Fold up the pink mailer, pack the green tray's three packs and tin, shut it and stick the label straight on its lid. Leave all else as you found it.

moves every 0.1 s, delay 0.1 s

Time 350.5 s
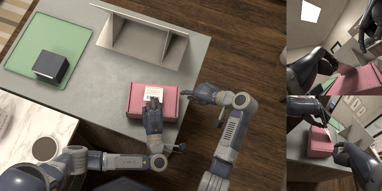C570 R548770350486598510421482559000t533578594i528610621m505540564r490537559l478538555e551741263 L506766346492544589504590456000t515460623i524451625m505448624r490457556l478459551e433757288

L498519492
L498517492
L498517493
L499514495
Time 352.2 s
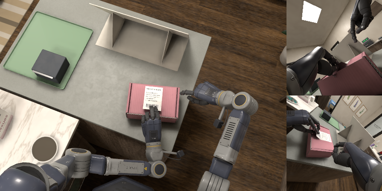C570 R548770350486598510421482559000t533578594i528610621m505540564r490537559l478538555e551741263 L505777341492544589504590456000t515460623i524451625m505448624r490457556l478459551e435757286

R465509509
R457511511
R456511511
R458513510 Lt503485494i498507497m500507496
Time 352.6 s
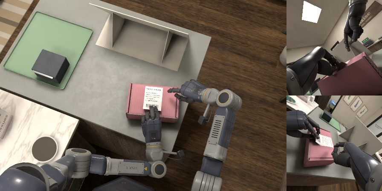C570 R531774355486598510421483559000t533578594i528610621m505540564r490537559l478538555e544743264 L505777341492544589504590456000t515460623i524451625m505448624r490457556l478459551e435757286

R463514509
R478517504
R492518500
R499517499
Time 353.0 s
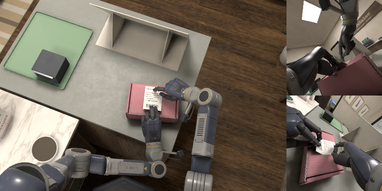C570 R521782357486599510421483559000t533578594i529610621m505540564r490537559l478538555e540745264 L505777341492544589504590456000t515461623i524451625m506449624r490457556l478459551e435757286

R500513499
R500510498
hold
R498507499
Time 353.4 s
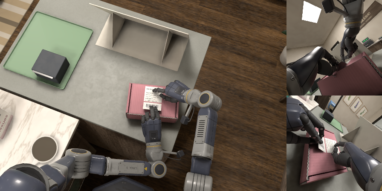C570 R522784357484598512421480558000t533578594i530614619m505540564r490537559l478538555e540745264 L505777341491544589504590456000t515461624i524452625m506449624r490457556l478459551e435757286

R498507499498500497500i499496502
Ri499495502 Lt503488496i499504499m500505498
L499498499t501496499i500501500m500502499
Ri498494503 L499497499t500501500i500499500m500499500
L499497499t500502500i500498501m500498500
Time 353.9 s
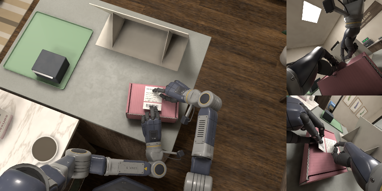C570 R522784357483598512421479558000t533578594i530613620m505540564r490537559l478538555e540745264 L505777341492544589504590456000t515461624i524451625m506449624r490457556l478459551e435757286

Ri498494503 L499497498t500503500i500497501m500496500
Ri497492503 L498498492t500503499i501492502m500495500
L498498485t500505500i500487501m500493501r500502504l500500503
Ri497491504 L498497480t499504499i500490501m500494501l500501503
